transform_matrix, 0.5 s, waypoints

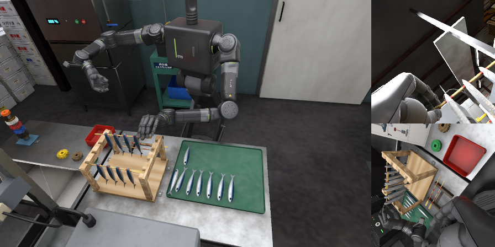R 452 -254 309, -4 100 5, 38 6 -92, 16, tips 16 25 124, 15 69 125, 6 44 74, -10 40 66, -22 39 60. L 610 94 246, 95 24 -18, -21 10 -97, 0, tips 16 -39 124, 22 -53 125, 4 -51 125, -12 -49 121, -28 -49 109. Base. Camera 1026 594 876, -61 -41 -68, -51 86 -7
right matrix: 0.923 0.382 -0.043 0.452 0.020 0.064 0.998 -0.254 0.384 -0.922 0.051 0.309; gripper: 0.016; thumb: 0.016 0.025 0.124; index: 0.015 0.069 0.125; middle: 0.006 0.044 0.074; ring: -0.010 0.040 0.066; little: -0.022 0.039 0.060
left matrix: 0.215 -0.207 0.954 0.610 -0.965 0.103 0.240 0.094 -0.148 -0.973 -0.178 0.246; gripper: 0.000; thumb: 0.016 -0.039 0.124; index: 0.022 -0.053 0.125; middle: 0.004 -0.051 0.125; ring: -0.012 -0.049 0.121; little: -0.028 -0.049 0.109
base: 0.000 0.000 0.000

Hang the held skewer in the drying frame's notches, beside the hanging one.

right matrix: 0.923 0.382 -0.043 0.452 0.020 0.064 0.998 -0.254 0.384 -0.922 0.052 0.309; gripper: 0.015; thumb: 0.016 0.026 0.124; index: 0.015 0.067 0.125; middle: 0.006 0.043 0.073; little: -0.021 0.039 0.060
left matrix: 0.341 -0.249 0.907 0.636 -0.928 0.063 0.366 0.101 -0.148 -0.966 -0.210 0.208; thumb: 0.017 -0.061 0.114; index: 0.020 -0.044 0.121; middle: 0.005 -0.045 0.122; ring: -0.011 -0.045 0.119
